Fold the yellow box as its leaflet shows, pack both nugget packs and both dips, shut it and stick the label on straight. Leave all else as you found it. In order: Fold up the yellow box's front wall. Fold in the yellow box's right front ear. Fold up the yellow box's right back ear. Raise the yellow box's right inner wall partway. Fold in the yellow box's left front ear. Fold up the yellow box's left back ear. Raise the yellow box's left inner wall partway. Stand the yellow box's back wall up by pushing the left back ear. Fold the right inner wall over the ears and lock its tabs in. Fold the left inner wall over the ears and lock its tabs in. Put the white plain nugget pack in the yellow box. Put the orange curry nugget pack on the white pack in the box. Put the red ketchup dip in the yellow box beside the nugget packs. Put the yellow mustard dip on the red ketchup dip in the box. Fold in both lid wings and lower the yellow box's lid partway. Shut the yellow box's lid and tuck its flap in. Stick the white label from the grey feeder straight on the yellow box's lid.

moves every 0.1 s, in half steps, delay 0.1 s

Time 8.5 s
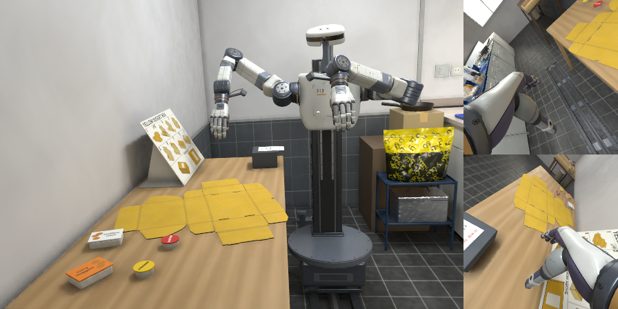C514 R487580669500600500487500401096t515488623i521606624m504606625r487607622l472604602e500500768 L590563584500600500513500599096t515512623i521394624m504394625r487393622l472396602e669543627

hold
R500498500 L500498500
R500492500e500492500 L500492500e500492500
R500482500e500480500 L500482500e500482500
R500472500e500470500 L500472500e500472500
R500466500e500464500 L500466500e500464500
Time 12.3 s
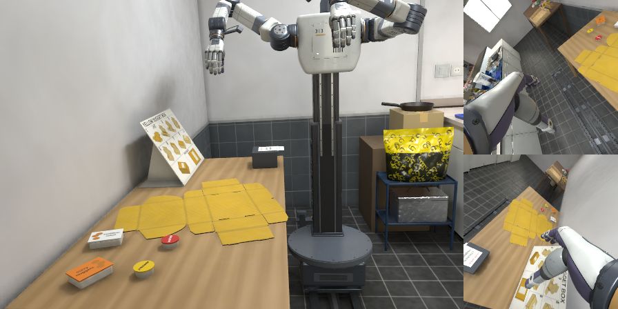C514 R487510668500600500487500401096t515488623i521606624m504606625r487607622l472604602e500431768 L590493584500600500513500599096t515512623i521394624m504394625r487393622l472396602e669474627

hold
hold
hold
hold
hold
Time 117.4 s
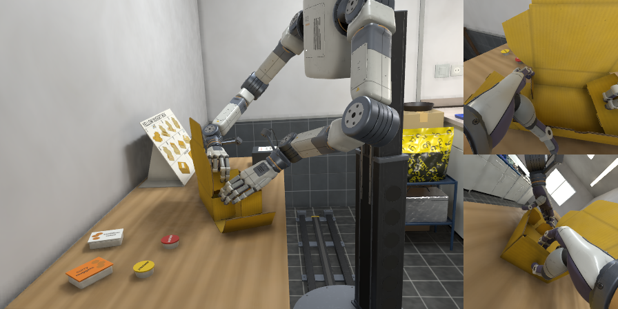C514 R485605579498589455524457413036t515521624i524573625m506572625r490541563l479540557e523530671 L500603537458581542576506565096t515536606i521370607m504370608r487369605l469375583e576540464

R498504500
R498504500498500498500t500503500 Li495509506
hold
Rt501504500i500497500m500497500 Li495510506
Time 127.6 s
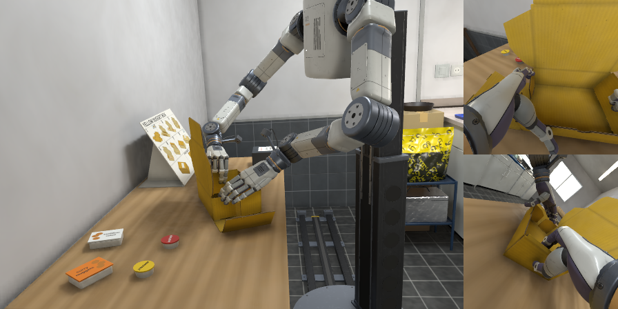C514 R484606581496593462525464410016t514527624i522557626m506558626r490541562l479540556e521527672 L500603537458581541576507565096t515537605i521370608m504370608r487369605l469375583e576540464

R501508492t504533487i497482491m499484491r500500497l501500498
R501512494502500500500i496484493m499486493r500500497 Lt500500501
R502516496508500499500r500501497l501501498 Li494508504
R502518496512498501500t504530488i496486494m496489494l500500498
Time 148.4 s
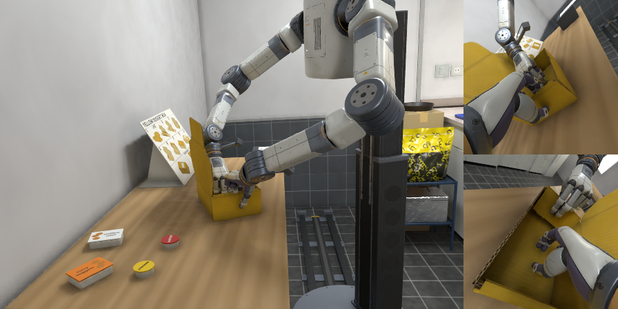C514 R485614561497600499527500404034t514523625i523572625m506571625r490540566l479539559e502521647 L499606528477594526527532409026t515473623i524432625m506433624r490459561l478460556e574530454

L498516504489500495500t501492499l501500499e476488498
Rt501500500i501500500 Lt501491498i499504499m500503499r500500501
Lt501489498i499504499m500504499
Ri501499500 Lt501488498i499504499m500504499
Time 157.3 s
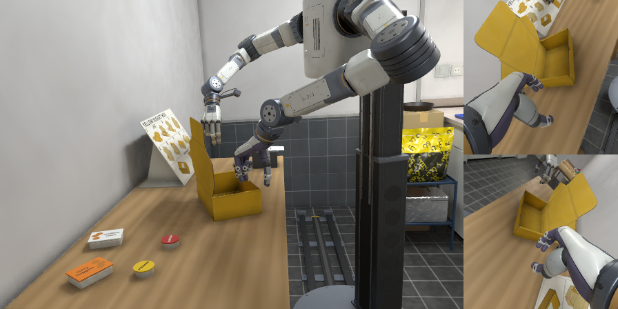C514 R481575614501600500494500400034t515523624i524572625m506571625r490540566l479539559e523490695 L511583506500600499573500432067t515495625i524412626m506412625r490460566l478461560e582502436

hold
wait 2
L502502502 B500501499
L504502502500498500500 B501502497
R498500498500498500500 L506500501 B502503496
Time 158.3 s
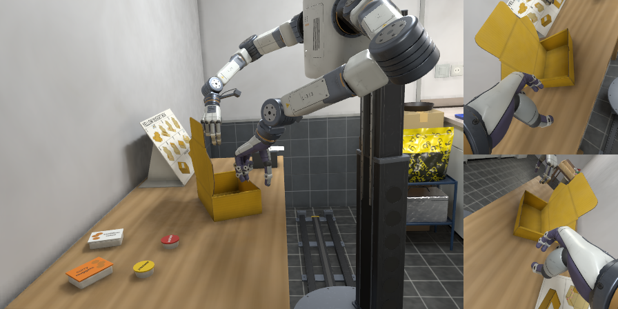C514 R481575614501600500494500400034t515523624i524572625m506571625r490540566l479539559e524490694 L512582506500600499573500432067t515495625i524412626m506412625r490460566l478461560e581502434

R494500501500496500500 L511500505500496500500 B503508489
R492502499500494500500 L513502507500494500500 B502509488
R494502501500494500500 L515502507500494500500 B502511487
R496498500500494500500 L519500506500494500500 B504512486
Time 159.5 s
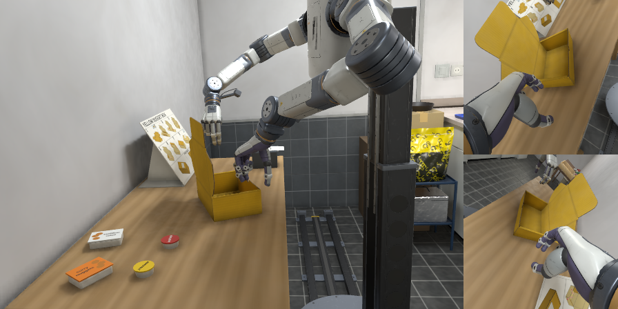C514 R481575614501600500494500400034t515523624i524572625m506571625r490540566l479539559e535491685 L512582506500600499573500432067t515495625i524412626m506412625r490460566l478461560e566505421

R486500501500492500500 L519500510500492500500 B502516480
R488500503500492500500 L519498512500492500500 B502517479
R484500502500492500500 L517500512500492500500 B502517480
R484500502500492500500 L515500511500492500500 B502517480
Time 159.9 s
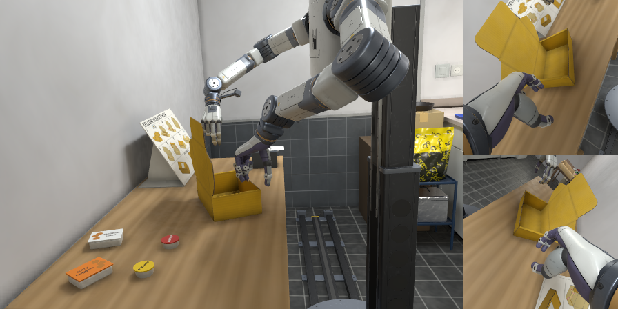C514 R482575614501600500494500400034t515523624i524572625m506571625r490540566l479539559e539491679 L512582506500600499573500432067t515495625i524412626m506412625r490460566l478461560e559507417

R482500500500492500500 L513502509500492498500 B501516480
R484500502500492500500 L515502509500492498500 B501516481
R484500502500492500500 L515500511500492500500 B501516482
R484500502500492500500 L513498511500492502500 B500515482
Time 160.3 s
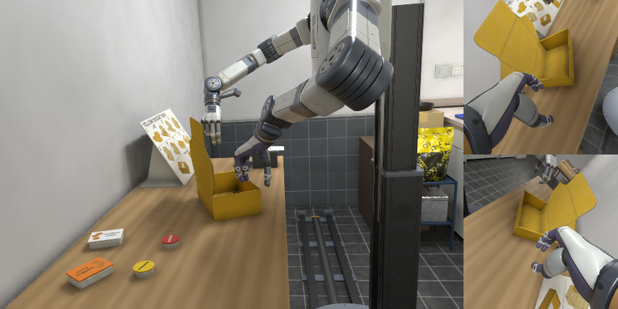C514 R481575614501600500494500400034t515523624i524572625m506571625r490540566l479539559e543493673 L512583506500600499573499431067t515495625i524412626m506412625r490460566l479461560e551509413

R484500502500492500500 L513500511500492500500 B500515482
R484500502500492500500 L513500509500492500500 B501514483
R484500500500494500500 L511500509500494500500 B500513483
R484500502502494500500 L507500509500494500500 B499513484
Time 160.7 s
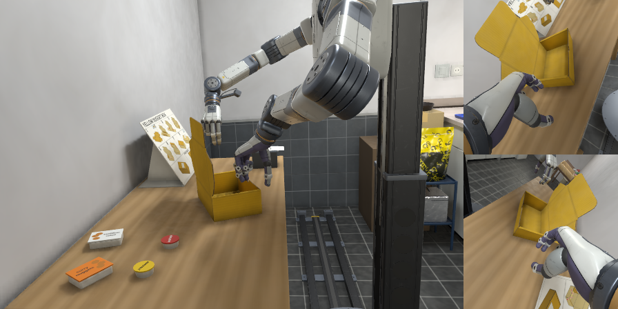C514 R481575614501600500494500400034t515523624i524572625m506571625r490540566l479539559e546494668 L512582506500600499573500432067t515495625i524412626m506412625r490460566l478461560e545513410

R486500501500494502500 L509500509500494500500 B500512486
R488500501500494500500 L509500505500494500500 B500511487
R488502501500496500500 L507500505500494500500 B499510488
R488500501500496500500 L505500508 B499509489
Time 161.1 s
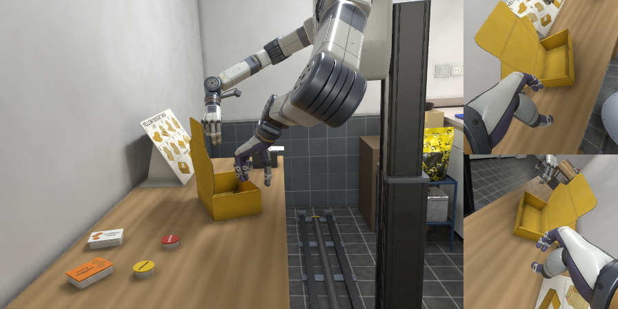C514 R481575614501600500494500400034t515523624i524572625m506571625r490540566l479539559e549494663 L511582506500600499573500432067t515495625i524412626m506412625r490460566l478461560e539515408

R490500501500496500500 L507500505500496500500 B500508490
R490500501500496500500 L506500503 B500507491
R492500501500496500500 L502500504500498500500 B499506493
R494500501 L502500504500498500500e494502505 B499505494
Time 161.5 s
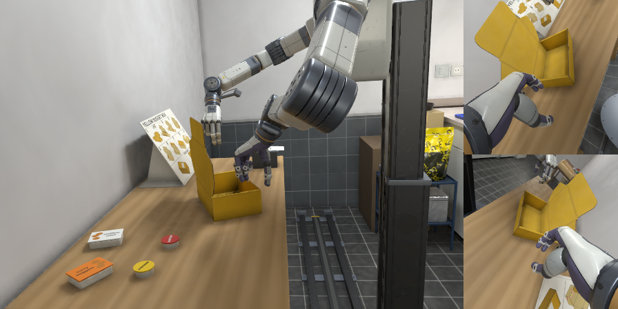C514 R481575614500600500494500400034t515523624i524572625m506571625r490540566l479539559e550495659 L511582506500600499573500431067t515495625i524412626m506412625r490460566l478461560e536517407

R496500500 B500504496
L502500502500498500500 B500502497
R498500502500498500500
R500500502
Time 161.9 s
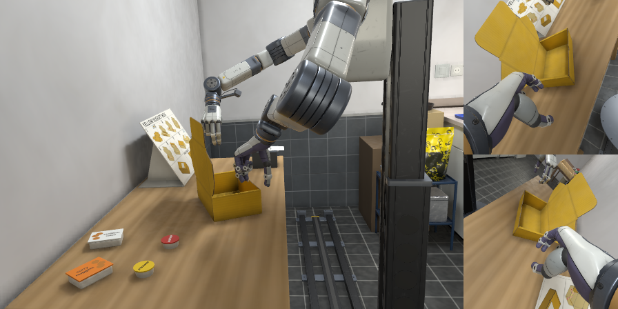C514 R481575614500600500493500400034t515523624i524572625m506571625r490540566l479539559e551495657 L511583506500600499573500432067t515495625i524412626m506412625r490460566l478461560e533517407

hold
hold
hold
L512500455500492500500t500508500i500492500m500493501
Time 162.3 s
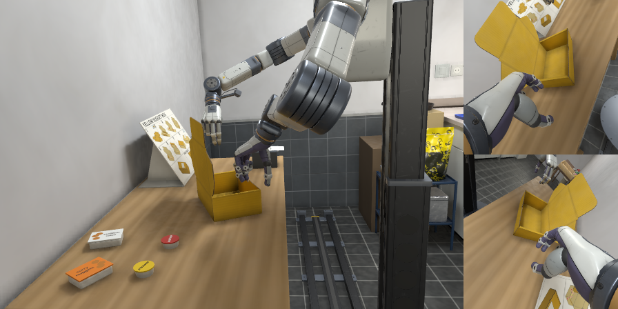C514 R481575614500600500494500400034t515523624i524572625m506571625r490540566l479539559e551495657 L512582506500600499573500432067t515495625i524412626m506412625r490460566l478461560e533518407

L520502416500482500500t500517499i500482499m500482501
L503512405500478500500t500516498m500484500
L470520425500478500500
L428522459500478500500
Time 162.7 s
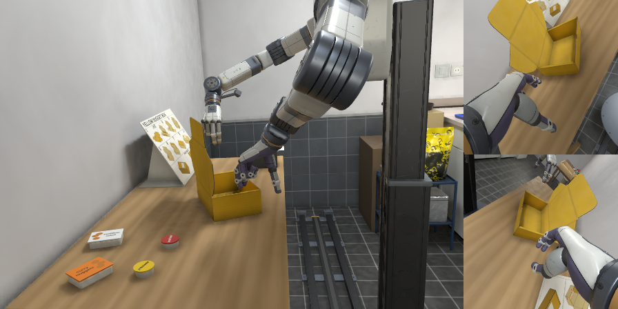C514 R482575614500600500494500400034t515523624i524572625m506571625r490540566l479539559e551495657 L513584491500600500580500441096t515511623i524395625m506395626r490460566l479461560e539507399

L401520492500478500500
L386516507500478500500
L386512507500478500500e461534532
L388510507500478500500e457532534
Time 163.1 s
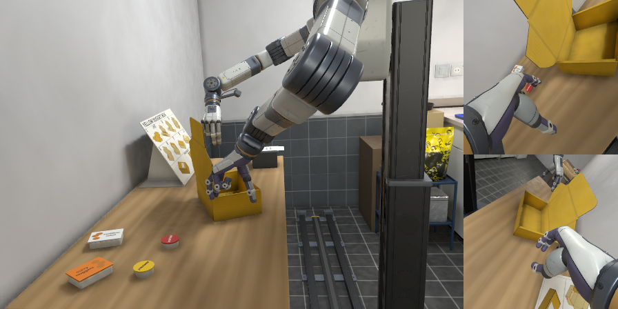C514 R481575614500600500494500400034t515523624i524572625m506571625r490540566l479539559e551495657 L492588488501600500589500454096t515512623i524396625m506394625r490460566l479461560e536508401

L388510507500478502500
L386510509500476502500
L386512509498476500500
L386512509498478500500
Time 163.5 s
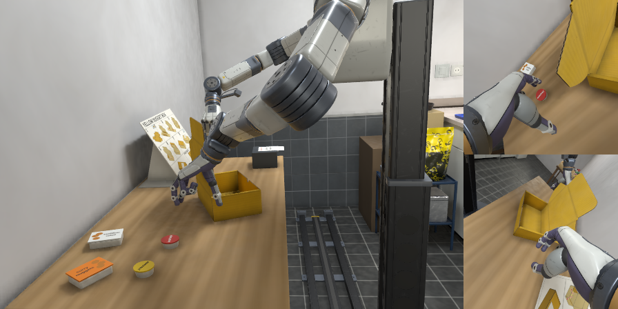C514 R481575614500600500494500400034t515523624i524572625m506571625r490540566l479539559e551495657 L469590490500600500595500469096t515512623i524396625m506394625r490460566l479461560e527515409

L386510509500478502500
L388510509500478502500e453524557
L388510507500478502500e450520561
L388512507500478500500e448518567
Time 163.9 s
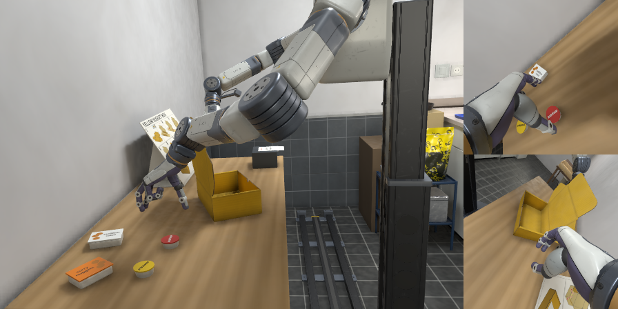C514 R481575614500600500494500400034t515523624i524572625m506571625r490540566l479539559e551495657 L446592491500600500599500485096t515512623i524396625m506394625r490460566l479461560e518522420

L388512509500478500500e451516575
L388510509500478502500e450512581
L388510509498478502500
L388512509498478502500
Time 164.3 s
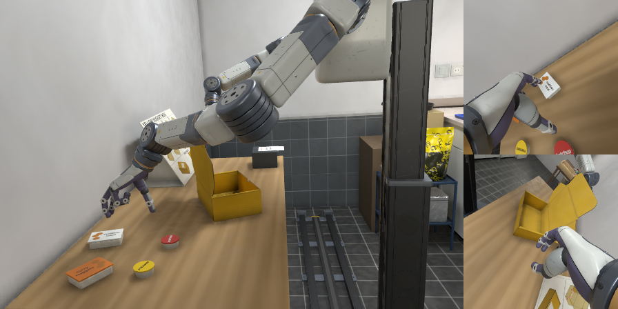C514 R481575614500600500494500400034t515523624i524572625m506571625r490540566l479539559e551495657 L422595493501600500600499501096t515512623i524396625m506394625r490460566l479461560e507525435

L394510508500480502500
L432506505500486502500
L476502500
hold
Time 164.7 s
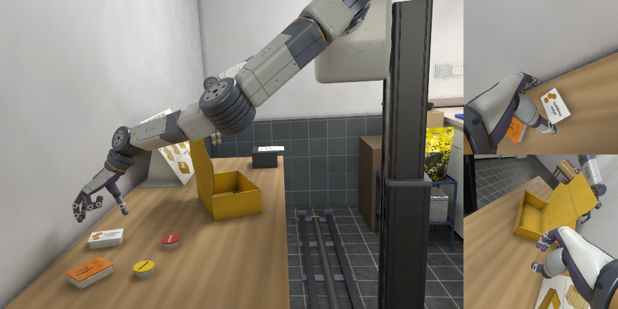C514 R481575614500600500494500400034t515523624i524572625m506571625r490540566l479539559e551495657 L405597494501600500599499512096t515512623i524396625m506394625r490460566l479461560e497524454

hold
hold
hold
hold
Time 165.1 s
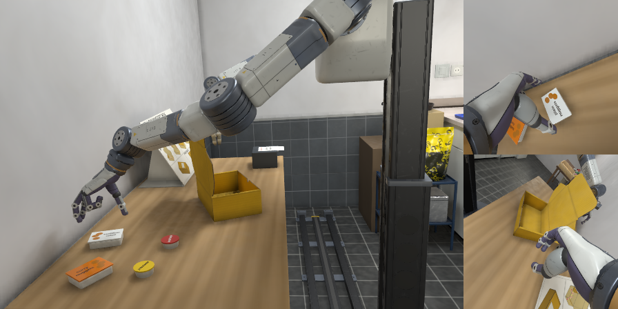C514 R481575614500600500494500400034t515523624i524572625m506571625r490540566l479539559e551495657 L405596494500600500599500512096t515512623i524396625m506394625r490460566l479461560e497525455

R498500500 L498502500
hold
hold
hold
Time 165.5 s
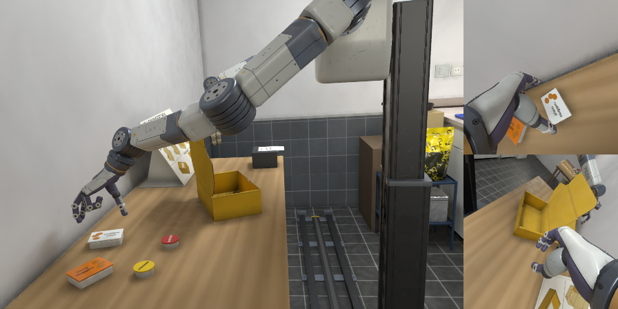C514 R481575614500600500494500400034t515523624i524572625m506571625r490540566l479539559e551495657 L405597494500600500599500512096t515512623i524396625m506394625r490460566l479461560e497525455

hold
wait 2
L498538502500496500500
L498574504500492500500
L501582506
